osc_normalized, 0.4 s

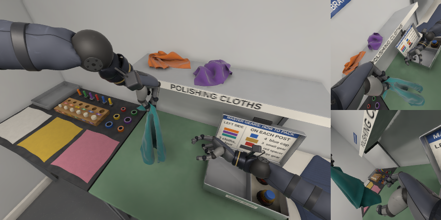R 452 -128 210, -10 98 -17, 99 10 0, 60, tips 15 9 125, 24 84 125, 6 84 125, -10 40 66, -21 39 59. L 467 50 422, 0 0 -100, -68 73 0, 0, tips 15 -43 124, 25 -49 125, 5 -49 125, -10 -43 56, -22 -42 51. Head 0 43. Camera 133 0 722, 73 0 -68, 0 -100 0

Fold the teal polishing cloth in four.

[0.000, 0.000, 0.000, 0.000, 0.000, 0.000, -0.25, 0.000, 0.000, 0.000, 0.000, 0.000, 0.000, 0.000, 0.000, 0.000, 0.000, 0.000, 0.000, 0.000, 0.000, 0.000, -0.022, -0.020, -0.001, 0.004, -0.002, -0.428, 1.00, 0.000, 0.000, 0.000, 0.000, 0.000, 0.000, 0.000, 0.000, 0.000, 0.000, 0.000, 0.000, 0.000, 0.000, 0.000, 0.000, 0.000]
